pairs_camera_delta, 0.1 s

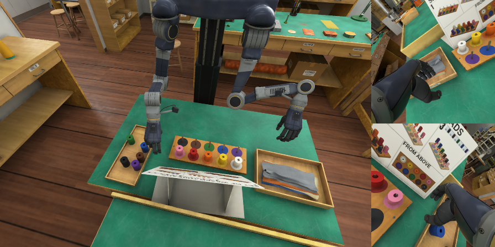R -133 111 848, 0 64 77, -1 77 -64, 50, tips 15 14 125, 23 79 125, 6 79 125, -10 40 66, -22 39 60. L 468 48 851, -12 61 78, 22 -75 62, 47, tips 15 -16 124, 21 -78 125, 4 -78 125, -13 -78 122, -28 -80 109. Base. Camera 836, 0 -64 -77

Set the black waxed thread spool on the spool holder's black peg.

R: position x=-43 y=+8 z=-3 rotation rx=+0.1 ry=+1.3 rz=+1.5 grip=+1 thumb thumb_x=+0 thumb_y=+0 thumb_z=+0 middle middle_x=+0 middle_y=-1 middle_z=+0 ring ring_x=+0 ring_y=+0 ring_z=+0 little little_x=+0 little_y=+0 little_z=+0 | L: position x=+0 y=+0 z=+0 grip=-1 thumb thumb_x=+0 thumb_y=+0 thumb_z=+0 index index_x=+0 index_y=+0 index_z=+0 ring ring_x=+0 ring_y=+0 ring_z=+0 little little_x=+0 little_y=+0 little_z=+0 | base forward=+0 left=+0 turn_left=+0.0
